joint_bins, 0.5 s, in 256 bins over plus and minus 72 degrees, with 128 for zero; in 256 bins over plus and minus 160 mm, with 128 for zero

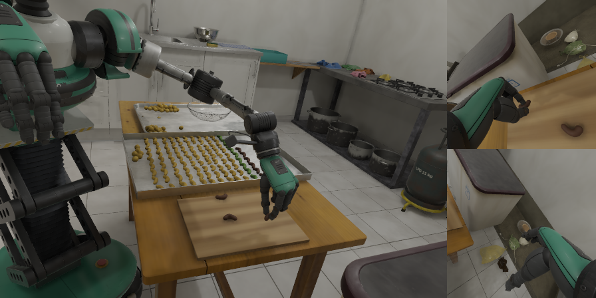R joints 96 52 -50 122 69 -105 58, 488 -168 336, 0 0 -100, 100 0 0, 96, tips 15 -12 123, 21 106 124, 4 106 125, -13 107 122, -28 104 102. L joints 69 51 -58 85 59 -56 15, 652 266 62, 0 1 -100, -97 26 1, 0, tips 16 -37 125, 16 -57 126, 6 -44 66, -9 -41 59, -21 -40 54. Torso joints 162. Base. Camera 903 -307 490, -54 74 -41, 76 63 13

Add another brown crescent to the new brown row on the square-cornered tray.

128 128 128 128 128 128 128 255 128 128 128 128 128 128 128 128 128 128 128 128 128 128 128 112 159 138 138 180 133 60 0 128 128 128 128 128 128 128 128 128 128 128 128 128 128 128 128 128 128 128
